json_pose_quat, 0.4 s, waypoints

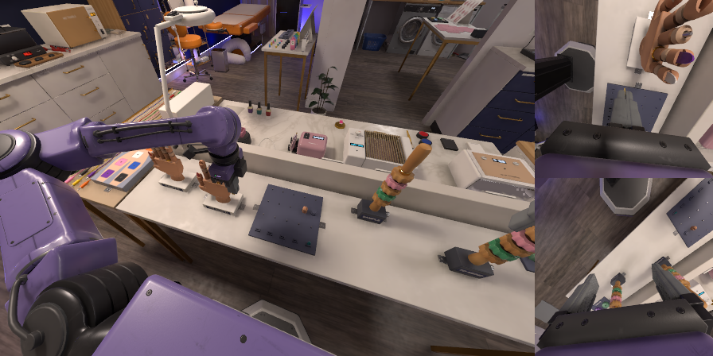R 320 -300 395, 0 0 -100, 50 87 0, 94. L 394 229 188, 0 -1 -100, 100 5 0, 0. Base. Camera 123 26 617, 61 22 -76, 34 -94 0
{"right": {"position": [0.320, -0.300, 0.395], "rotation": [0.000, 0.259, 0.966, 0.000], "gripper": 0.094}, "left": {"position": [0.394, 0.229, 0.188], "rotation": [0.003, 0.691, 0.723, -0.002], "gripper": 0.000}, "base": [0.000, 0.000, 0.000]}

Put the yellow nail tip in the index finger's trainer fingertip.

{"right": {"position": [0.320, -0.299, 0.395]}, "left": {"position": [0.420, 0.311, 0.262], "rotation": [0.000, 0.691, 0.723, -0.001]}}
